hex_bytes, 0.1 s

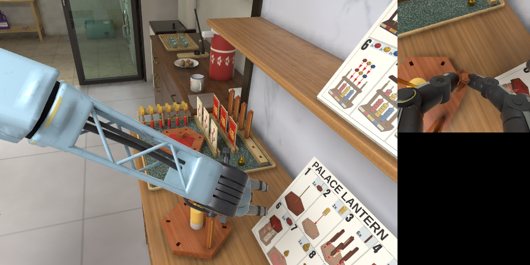R 99 580 549, 17 75 64, 98 -7 -18, 8, tips 0 -17 174, 30 95 176, 0 14 177, -30 95 176. Base. Camera 1533, 2 57 82, 100 -3 0

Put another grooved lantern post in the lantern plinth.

7F47FF811800800800FFF800800800800800800800800800800800800800800800
